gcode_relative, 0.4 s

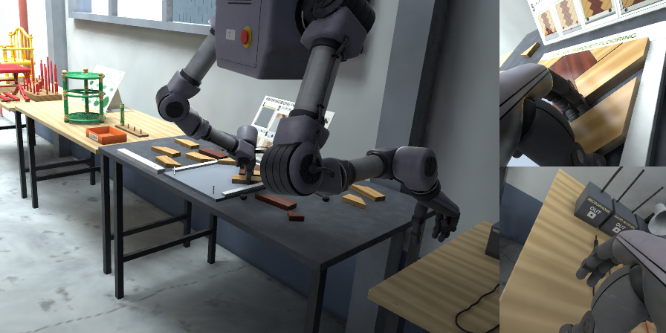R 292 -331 145, 0 0 -100, 100 0 0, 56, tips 15 11 124, 24 82 125, 5 82 125, -11 40 66, -27 38 59. L 222 456 31, 4 6 -100, -49 -87 -7, 47, tips 16 -15 125, 23 -77 125, 5 -77 125, -12 -43 56, -28 -40 51. Base. Camera -580 -1014 613, 46 84 -30, 89 -46 7

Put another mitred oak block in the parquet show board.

T1 G91 G1 X0.0 Y0.0 Z0.0 A0.0 B0.0 C0.0 S56.2
T2 G91 G1 X-0.7 Y-0.7 Z7.6 A2.9 B-1.4 C0.0 S53.8
T2 M100 (thumb) -0.2 4.2 0.1
T2 M100 (index) 0.2 -4.3 0.1
T2 M100 (middle) 0.0 -4.3 0.3
